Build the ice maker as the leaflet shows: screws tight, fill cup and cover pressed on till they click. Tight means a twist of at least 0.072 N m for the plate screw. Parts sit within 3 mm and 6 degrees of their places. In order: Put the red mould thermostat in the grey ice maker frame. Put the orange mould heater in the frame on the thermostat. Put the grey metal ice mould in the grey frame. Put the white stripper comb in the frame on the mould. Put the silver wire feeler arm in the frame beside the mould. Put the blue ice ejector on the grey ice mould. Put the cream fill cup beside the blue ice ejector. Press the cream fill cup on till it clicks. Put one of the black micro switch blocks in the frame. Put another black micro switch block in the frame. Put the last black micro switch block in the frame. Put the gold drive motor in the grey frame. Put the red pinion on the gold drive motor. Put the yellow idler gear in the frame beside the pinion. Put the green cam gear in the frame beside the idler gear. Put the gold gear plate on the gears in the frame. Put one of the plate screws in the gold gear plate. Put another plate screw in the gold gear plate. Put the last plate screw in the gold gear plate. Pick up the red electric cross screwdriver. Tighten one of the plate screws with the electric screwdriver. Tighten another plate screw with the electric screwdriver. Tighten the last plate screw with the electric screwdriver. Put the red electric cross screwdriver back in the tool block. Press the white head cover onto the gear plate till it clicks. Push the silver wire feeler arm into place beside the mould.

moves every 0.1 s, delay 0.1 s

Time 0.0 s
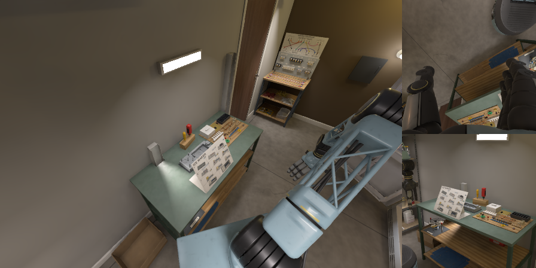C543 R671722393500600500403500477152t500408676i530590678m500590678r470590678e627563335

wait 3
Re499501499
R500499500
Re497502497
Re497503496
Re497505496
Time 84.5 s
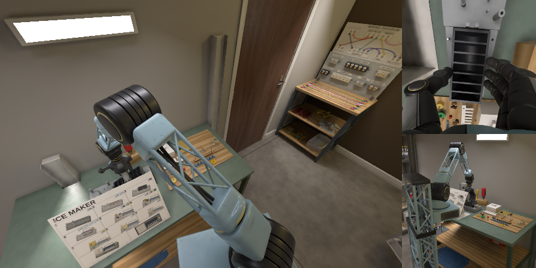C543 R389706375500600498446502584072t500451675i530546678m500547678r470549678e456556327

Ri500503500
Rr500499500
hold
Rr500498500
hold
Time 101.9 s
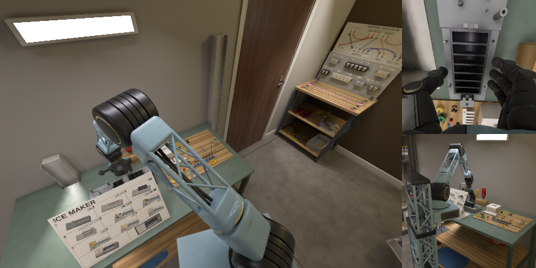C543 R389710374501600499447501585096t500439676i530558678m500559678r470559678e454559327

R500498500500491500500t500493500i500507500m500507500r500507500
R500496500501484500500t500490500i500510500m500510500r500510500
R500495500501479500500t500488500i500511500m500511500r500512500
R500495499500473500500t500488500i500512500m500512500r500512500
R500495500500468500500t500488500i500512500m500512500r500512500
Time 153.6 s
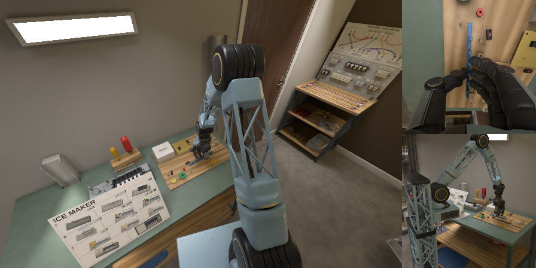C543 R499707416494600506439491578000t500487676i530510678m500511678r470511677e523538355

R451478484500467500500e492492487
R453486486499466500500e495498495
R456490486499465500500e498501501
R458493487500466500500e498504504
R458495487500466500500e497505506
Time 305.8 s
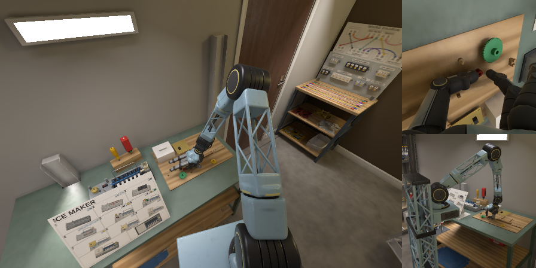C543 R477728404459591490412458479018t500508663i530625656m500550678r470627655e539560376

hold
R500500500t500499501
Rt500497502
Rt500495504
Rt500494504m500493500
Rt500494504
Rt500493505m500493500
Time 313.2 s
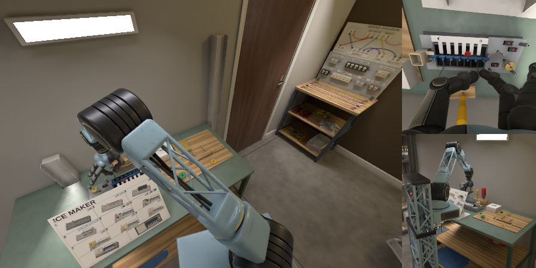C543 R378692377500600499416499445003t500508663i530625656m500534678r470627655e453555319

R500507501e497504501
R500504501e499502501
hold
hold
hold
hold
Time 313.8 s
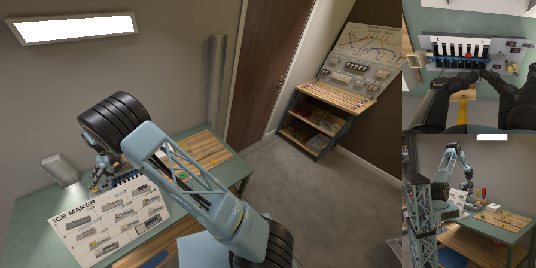C543 R378695377500600499416500445003t500508663i530625656m500534678r470627655e452557320

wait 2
Rt500496504m500502501
Rt500474516m500516504r500499500
Rt500436521m500536504r500499501
Rt500418514m500548500r500499501
Rt500425502i500500501m500542496
Rt500449493m500525495r500500499
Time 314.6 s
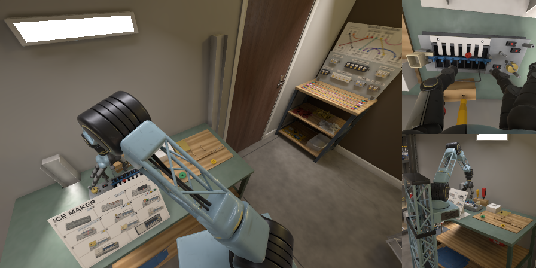C543 R378695377500600499416500445103t500448685i530625656m500574682r470625657e452557320

Rt500471491
hold
Rt500492496r500504496
R501497498501500500500t500500498m500497499r500504496
R503491496t500505499m500493500
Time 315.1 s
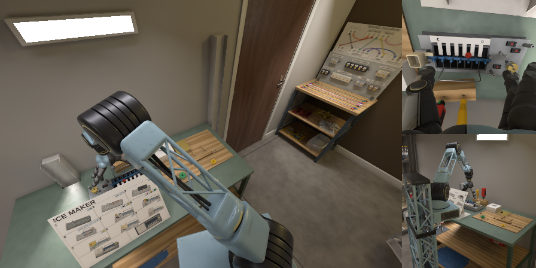C543 R378695377500600500416500445152t500409676i530623658m500590678r470621661e452557319

R506492492502500501500t500509500m500490500
R510500488503500502500t500510500m500490500
R510512488504500503500t500510500m500490500
R507521491505500503500t500508500m500490500
R503524496504500502500t500507500m500489500
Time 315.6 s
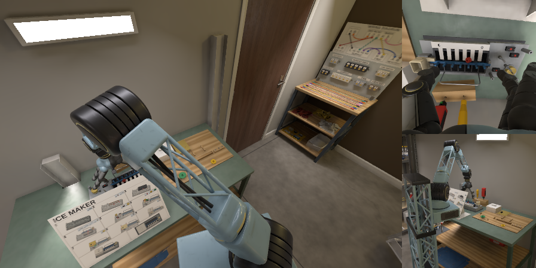C543 R381696373497600504416500445130t500422676i530623658m500575678r470619662e454552316

R501521498503500502500t500506500m500489500
R501515499t500506499m500489499
R501509499t500507499m500489499
R500504500t500508499m500489500
Rt500508500m500489501
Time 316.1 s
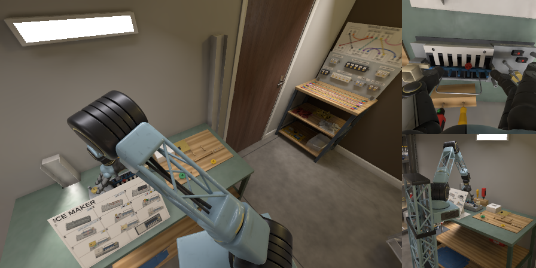C543 R382704372495600508416500445104t500431676i530623658m500559678r470619662e451554315

R501499501501500500500t500509500m500488499
R501499500t500509500m500488493
Rt500509500m500488489
Rt500509500m500490485
Rt500509500m500490488
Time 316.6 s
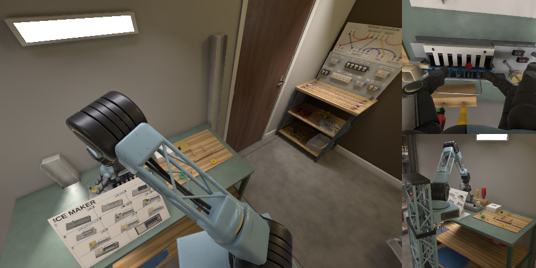C543 R382704372495599509416501445074t500442676i530623658m500540670r470619662e451554314

Rt500509498m500490493
Rt500510492m500490497
Rt500511487m500494499
Rt500511484m500494500
Rt500511488m500495500
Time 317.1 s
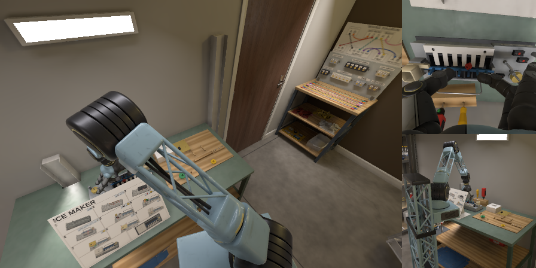C543 R382704372495599509416501445043t500460665i530623658m500526660r470619662e451554314

Rt500509493m500495500
Rt500508498
Rt500506500
Rt500505501
Rt500506501
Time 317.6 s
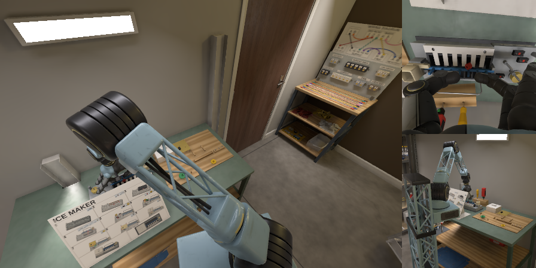C543 R382704372495599509416501445028t500470657i530623658m500522660r470619662e451554314

Rt500502500i500501499m500497499r500505496
Rm500500499r500505495
Rt500502500m500501500
Rt500502499m500497499r500503497
Rt500501500i500502498m500501501r500504496
Rt500502500i500503497r500503497
hold
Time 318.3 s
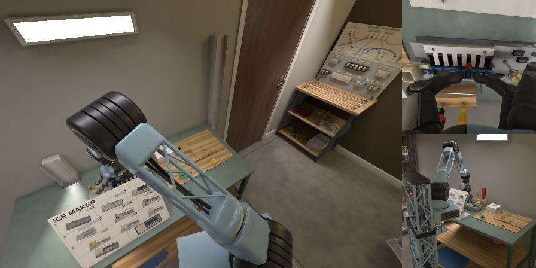C543 R382704372495599509416501445022t500475658i530622659m500521660r470619662e451554314

Rr500503497
Rr500503497
Rr500503497
R500504500r500503497
R500508500r500505496
R500512500
R500512501r500505496
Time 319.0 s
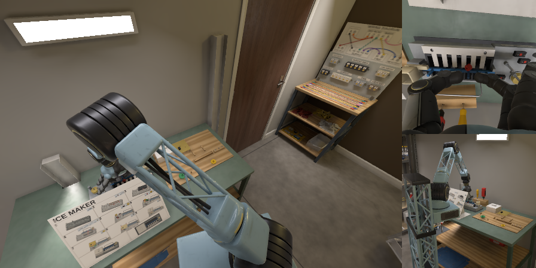C543 R382706372495599509416501445022t500476658i530622659m500521660r470617664e450555315

R501510500r500505496
R501506500r500504496
hold
Rr500504496
R500500501r500503497
hold
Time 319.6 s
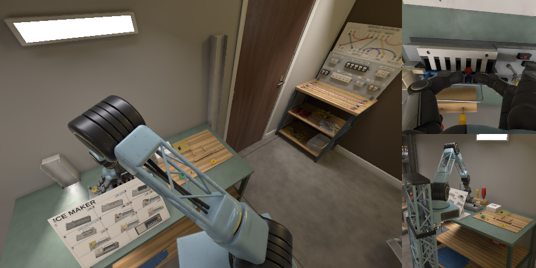C543 R382710372495599509416501445022t500476658i530622659m500521660r470621661e449558316

hold
Rr500503497
hold
Rr500503497
Rr500503497
Rr500503497
Rr500506494
hold
R500501500
R500503500
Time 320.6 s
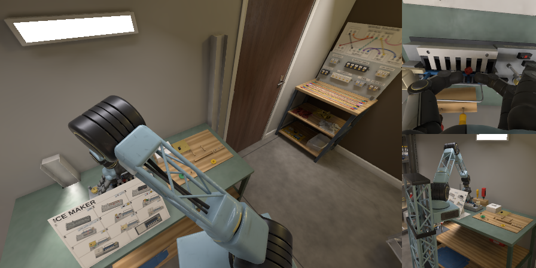C543 R382710372495599509416501445022t500476658i530622659m500521660r470618663e449558316

R500505500499499501500
R500506501
R501506501
R500505500
R500505499
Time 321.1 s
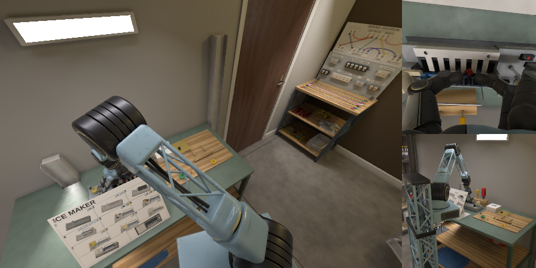C543 R382712372494599508417499444022t500476658i530622659m500521660r470619662e449559318

R500504500
R500504500
R500503500
R501503500
hold
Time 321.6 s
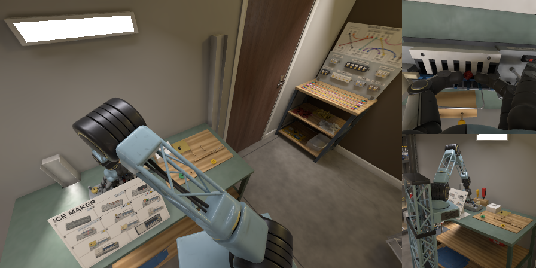C543 R382715372494599508417499445022t500476658i530622659m500521660r470619662e448561318

R500501500
hold
R500501500
hold
hold
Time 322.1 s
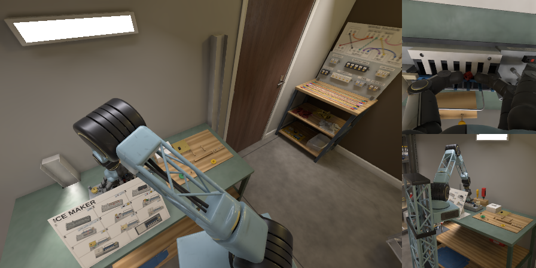C543 R382715372494599508417499444022t500476658i530622659m500521660r470619662e448561318

R500501500
hold
R500501500
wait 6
R501499500
hold
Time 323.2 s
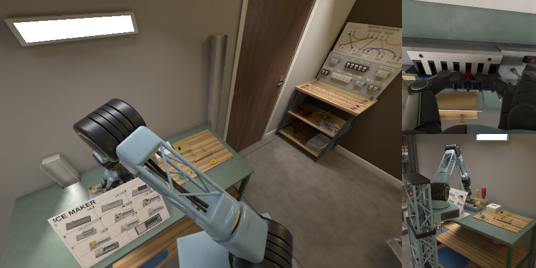C543 R382716372494599508417499444022t500476658i530622659m500521660r470619662e448561319

hold
hold
Rt500503500i500503498m500496500
Rt500505500m500495500
Rm500495500
Rt500504500m500495500
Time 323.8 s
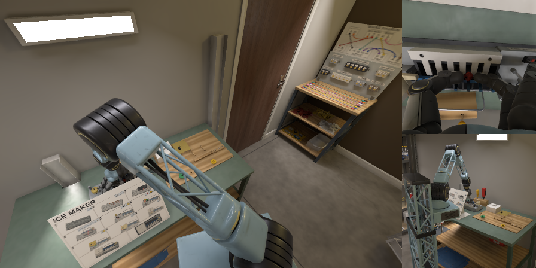C543 R382715372494599508417499444017t500478658i530623658m500519660r470619662e448561319

Rt500503500m500495500
Rt500503500m500495500
Rt500499500m500498500
Rt500501498i500499501m500497498r500505495
R500500500t500502498i500493506m500495497r500501499
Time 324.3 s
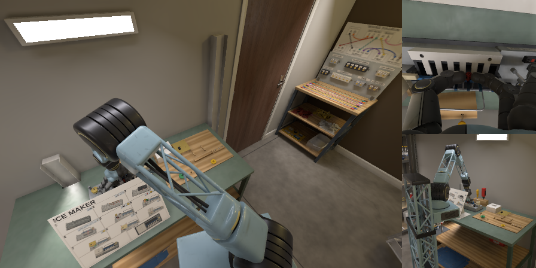C543 R382715372494599508417499444009t500481659i530625657m500514661r470619662e448561319

Rm500496497r500498502
Rt500504499i500492506m500495498r500496503
Rt500504498i500492506r500496503
Ri500492506r500496503
Ri500492505r500495503
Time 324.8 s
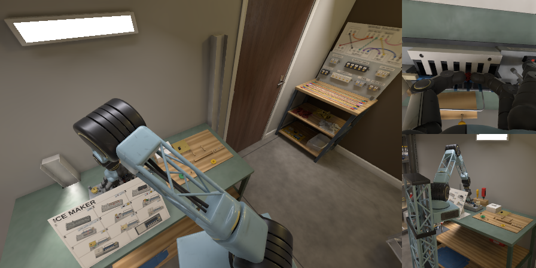C543 R382715372494599508417499444009t500481658i530615665m500513660r470614666e448561318

Ri500492505r500497502
Ri500492505r500498501
R500499500i500493504r500496502
R500498500i500494503
R500497500i500496502r500495503
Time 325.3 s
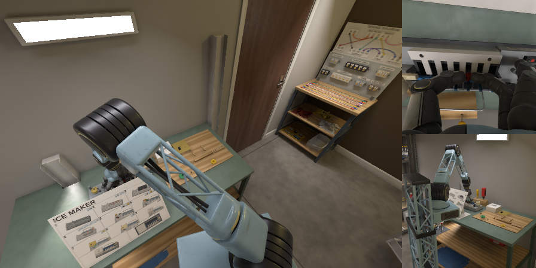C543 R382715372494599508417499444009t500481658i530604672m500513660r470609669e448561318

R501497499r500495503
R501496499
R501495499
R502494498
R503495496
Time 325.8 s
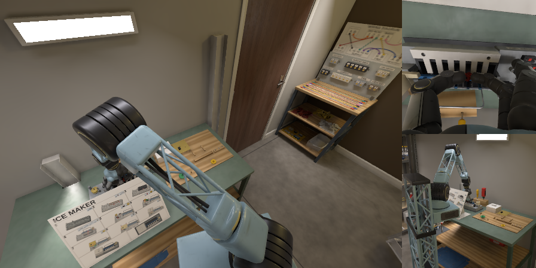C543 R382714372494599508417499444009t500481658i530600674m500513660r470602673e449560318

R504495495
R504496495
hold
hold
hold
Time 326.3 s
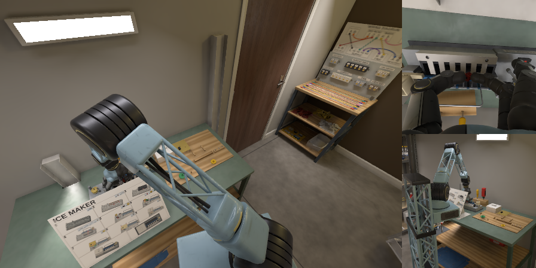C543 R383712370494599508417499444009t500481658i530600674m500513660r470602673e450557317

R503493498
R506485496
R512477496500500499500
R519476499
R528479509500500498500
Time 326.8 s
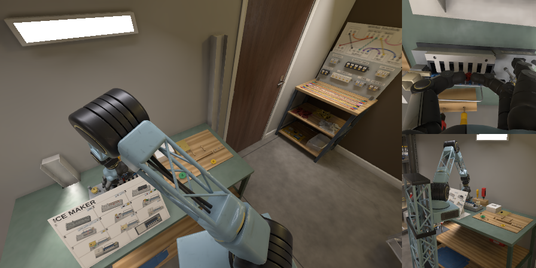C543 R388704369495600508417500444009t500481658i530600674m500513660r470602673e454551315

R537485518500501497500
R541488524500501496500
R540489524500500496500e514489505
R539489525501500495500e512491505
R538488527501500495500e512492506
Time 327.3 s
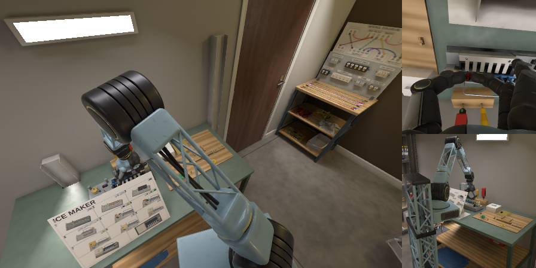C543 R405698378499600509417504445009t500481658i530600674m500513660r470602673e461545317

R537488529500501495500
R536488531500501495500
R534488532501500495500
R532489533501500495500
R528493537500500495500
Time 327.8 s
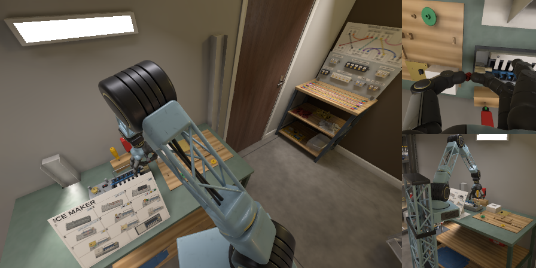C543 R423692394507599510417511445009t500481658i530600674m500513660r470602673e468541322

R523497541500501495500
R516503545501501495500
R511506546501500496500e492522521
R508509546501500497500
R508510545501500497500
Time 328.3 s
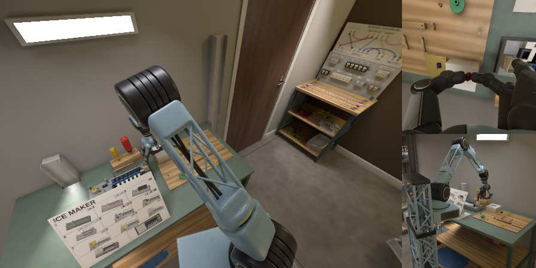C543 R433692415515598510418518446009t500481658i530600674m500513660r470602673e469547332

R507517535
R504525524501500499500
R501530511
R500529504
R501524499
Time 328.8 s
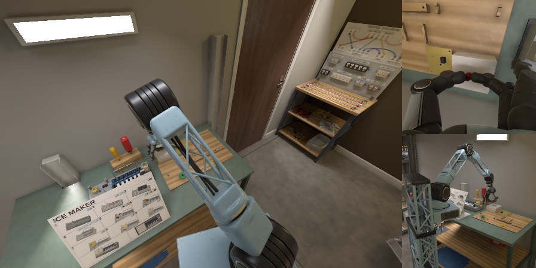C543 R435703428518598510418520446009t500481658i530600674m500513660r470602673e466560343

R500518499
R500512499
R500507500500500500500
hold
hold
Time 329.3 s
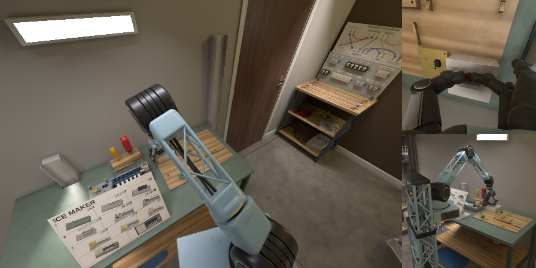C543 R435710428518598510418521446009t500481658i530600674m500513660r470602673e464565345

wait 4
R500501500
R500503500
R499504499
R499503499
R500503499
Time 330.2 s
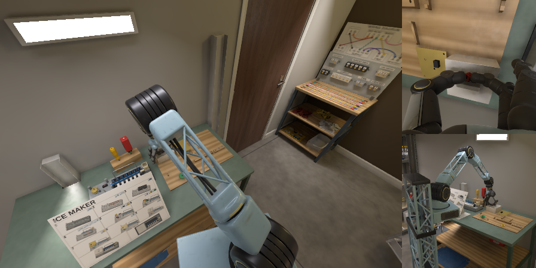C543 R435712428518598510418521446009t500481658i530600674m500513660r470602673e464565346

R501503500
R501503500
R500502500
R500502500
hold
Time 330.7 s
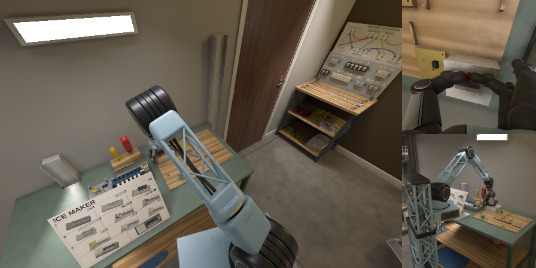C543 R435713428518598510418521446009t500481658i530600674m500513660r470602673e463566346

R500501500
R500500500
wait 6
R500499500
hold
hold
hold
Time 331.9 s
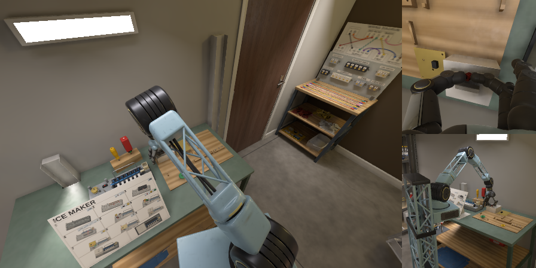C543 R435713428518598510418521446009t500481658i530600674m500513660r470602673e463566346

Rt500501499m500497498
Rt500499500m500499500
Rm500501500
Rt500499500
Rt500499500m500502500
Rt500497500i500509495m500505500r500508495
